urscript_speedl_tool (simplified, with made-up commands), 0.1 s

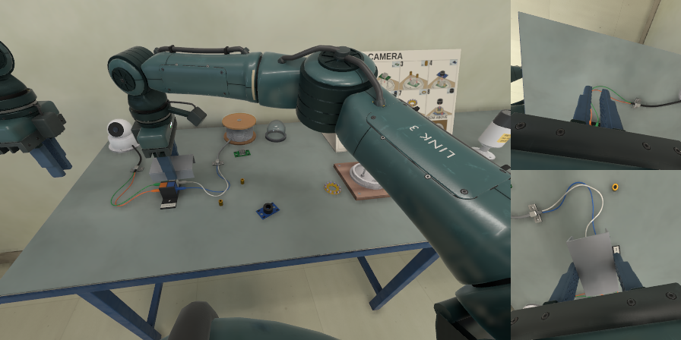R -191 300 375, -1 100 9, 15 9 -98, 52. L -403 271 331, 0 100 -1, -13 1 99, 14. Base. Head -14 40. Camera 400, 0 64 77, 100 0 0

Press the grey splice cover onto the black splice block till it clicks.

right: speedl(in_tool([-0.062, 0.000, 0.060, 0.21, 0.03, 0.02]), a=5)
right: rq_move(158)
left: speedl(in_tool([0.000, 0.000, 0.000, 0.00, 0.00, 0.00]), a=5)
left: rq_move(222)
set_base([0.000, 0.000, 0.00])
set_head([0.00, 0.00])
